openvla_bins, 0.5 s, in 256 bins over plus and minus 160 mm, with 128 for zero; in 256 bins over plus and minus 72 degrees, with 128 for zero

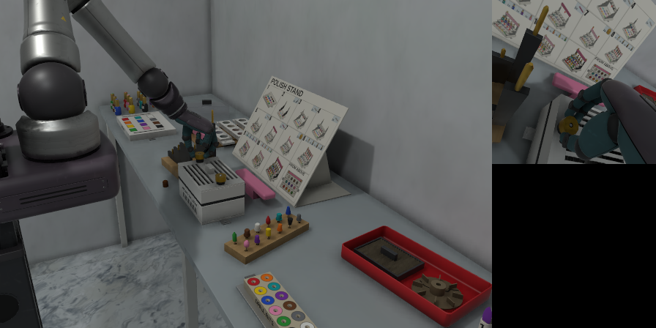R -128 -31 1242, -1 91 41, 98 -8 20, 19, tips 16 27 125, 23 62 125, 7 61 125, -10 43 56, -22 42 51. Base. Camera 599, 1 -92 -40

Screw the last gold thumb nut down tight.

128 128 128 128 225 171 12 128 128 128 128 128 128 128 128 128 128 128 128 128 128 128 128 128 128
